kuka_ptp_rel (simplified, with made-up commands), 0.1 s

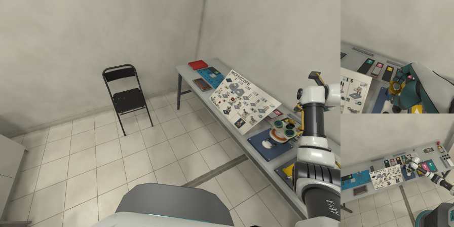R joints 38 40 71 11 -75 59, 564 -604 329, 31 10 -95, 39 -92 4, 28, tips 14 24 124, 24 66 125, 6 66 125, -10 41 59, -22 40 54. Torso joints 444. Base. Camera 71 3 783, 65 7 -76, 10 -99 0

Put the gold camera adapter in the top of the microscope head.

PTP_REL {A1 -2.75, A2 0.93, A3 1.53, A4 0.70, A5 0.62, A6 0.85}
GRIP(12.4)
